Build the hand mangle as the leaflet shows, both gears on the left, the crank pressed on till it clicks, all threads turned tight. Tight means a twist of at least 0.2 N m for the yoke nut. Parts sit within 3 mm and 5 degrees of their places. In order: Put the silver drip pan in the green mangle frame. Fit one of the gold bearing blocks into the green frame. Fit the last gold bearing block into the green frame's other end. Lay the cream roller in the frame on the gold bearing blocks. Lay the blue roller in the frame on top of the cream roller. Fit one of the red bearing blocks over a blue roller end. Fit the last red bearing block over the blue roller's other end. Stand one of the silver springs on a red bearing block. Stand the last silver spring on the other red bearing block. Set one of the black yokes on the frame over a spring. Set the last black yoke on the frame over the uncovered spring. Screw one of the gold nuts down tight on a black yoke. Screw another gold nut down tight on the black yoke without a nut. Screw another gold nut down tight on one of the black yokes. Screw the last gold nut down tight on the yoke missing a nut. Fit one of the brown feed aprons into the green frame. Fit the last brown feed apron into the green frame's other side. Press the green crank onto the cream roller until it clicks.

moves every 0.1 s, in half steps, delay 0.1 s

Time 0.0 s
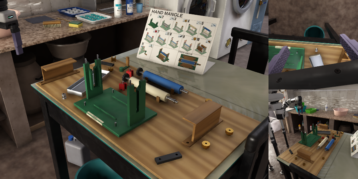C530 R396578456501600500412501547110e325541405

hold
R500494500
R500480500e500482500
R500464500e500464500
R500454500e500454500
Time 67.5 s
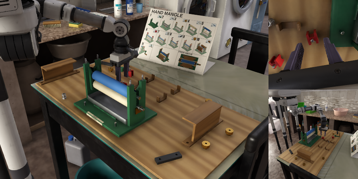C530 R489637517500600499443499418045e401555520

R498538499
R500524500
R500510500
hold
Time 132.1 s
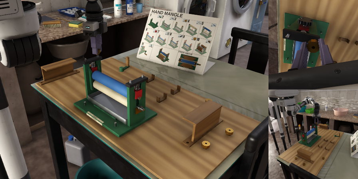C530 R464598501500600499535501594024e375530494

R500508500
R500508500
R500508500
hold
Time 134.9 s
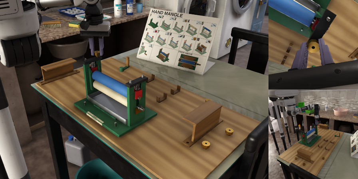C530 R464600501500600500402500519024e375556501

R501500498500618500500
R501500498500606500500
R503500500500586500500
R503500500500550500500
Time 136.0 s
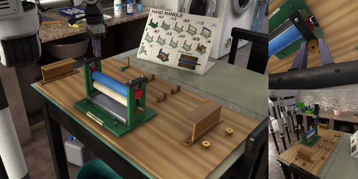C530 R464600501500600500459501591024e375557501

R500500500500500500511
hold
hold
hold
hold
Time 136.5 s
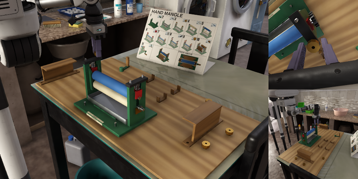C530 R464600501500600500459501591035e375557501

hold
R501500498500486500500
R503500500500456500500
R503500500500426500500
R500500500500400500500
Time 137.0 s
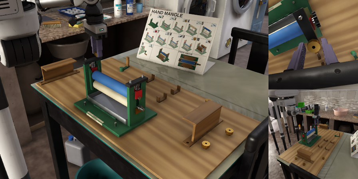C530 R464600501500600500441500580035e375557501

R500500500500384500500
R500500500500378500500
R500500500500378500500
R498500499500378500500
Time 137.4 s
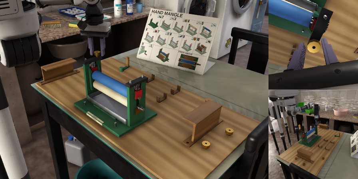C530 R464600501500600500400500510035e375551500

R498500499500378500500
R500500500500378497500
R499500502500378497500
R499500502500378500500
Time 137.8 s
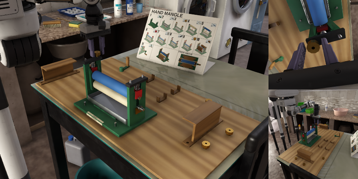C530 R464600501501600500430501429035e374544498

R500500500500378500500
R501500498500378500500
R500500500500378500500
R500498500500378500500e500490497
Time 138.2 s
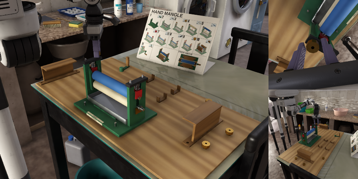C530 R464600501500600500511500401035e374535496

R500500500498378499500
R500500500500378500500e499504502
R499500502500378500500e498500499
R500500500500378500500e497504500
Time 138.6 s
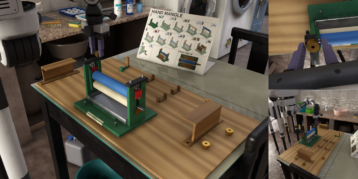C530 R464600501500600500584500446035e375533495

R500500500500378500500e499504502
R500500500500378500500e501494498
R500500500500378500500e500502500
R500500500500378500500e500494497
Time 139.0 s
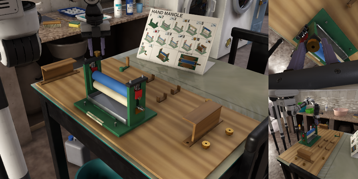C530 R464600501500600500595500532035e374533495

R500500500500384500500
R498500499500400500500
R498498499500424500500
R500500500500460500500
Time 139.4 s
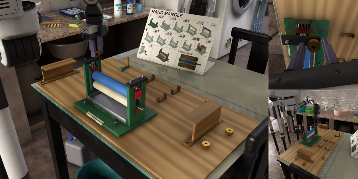C530 R464600501501600500544500590035e375529493

R502500501500488500465
hold
hold
hold
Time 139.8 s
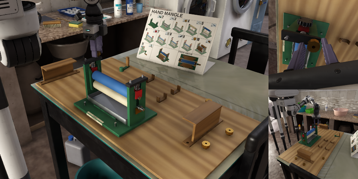C530 R464600501501600500534500594035e375526492

hold
hold
R498500499499512502500
R498500499499544502500e496524509
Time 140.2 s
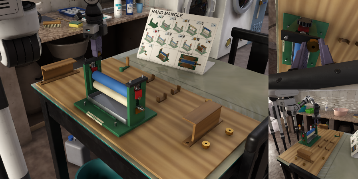C530 R464600501501600500535500594024e375526492

R498500499500576500500
R500500497500602500500
R500500497500616500500
R500500497500622500500
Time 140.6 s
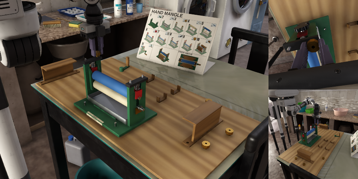C530 R464600501500600500581500558024e374532495

R500500497500622500500e499546514
R501500498500622500500
R501500498500624500500
R501500498500624500500
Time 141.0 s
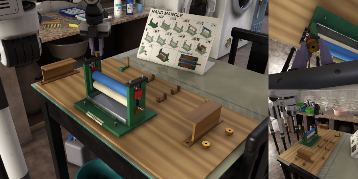C530 R464600501500600500597500474024e374541497

R501500498500624500500
R501500498500624500500
R501500498500622500500e506538509
R501500498500622500500
